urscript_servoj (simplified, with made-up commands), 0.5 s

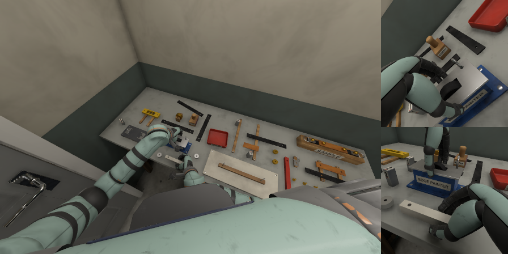R joints -2 16 -58 111 -17 -77 137, 311 -5 17, 36 53 -77, 83 -56 0, 29, tips 13 19 104, 18 59 105, 4 62 105. L joints 27 14 -45 99 39 -82 46, 418 -17 59, 0 -3 -100, -83 56 -2, 51, tips 13 -8 105, 18 -71 105, 4 -72 105. Torso joints 373. Base. Head -12 53. Camera 75 -15 644, 57 -12 -81, -20 -98 0
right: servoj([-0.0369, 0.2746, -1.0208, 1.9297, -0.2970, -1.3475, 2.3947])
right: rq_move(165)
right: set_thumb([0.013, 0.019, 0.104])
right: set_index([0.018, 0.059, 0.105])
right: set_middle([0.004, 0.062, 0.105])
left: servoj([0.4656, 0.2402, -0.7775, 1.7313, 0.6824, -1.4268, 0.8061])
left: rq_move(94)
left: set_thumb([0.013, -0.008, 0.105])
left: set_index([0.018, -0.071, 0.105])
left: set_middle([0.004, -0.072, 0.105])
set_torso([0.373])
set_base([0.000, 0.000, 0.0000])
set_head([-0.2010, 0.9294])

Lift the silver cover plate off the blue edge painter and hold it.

right: set_middle([0.004, 0.060, 0.105])
left: servoj([0.4836, 0.2362, -0.7478, 1.7886, 0.7357, -1.5247, 0.8381])
left: rq_move(140)
left: set_thumb([0.013, -0.026, 0.103])
left: set_index([0.018, -0.059, 0.104])
left: set_middle([0.004, -0.063, 0.104])
set_base([0.000, 0.000, 0.0001])
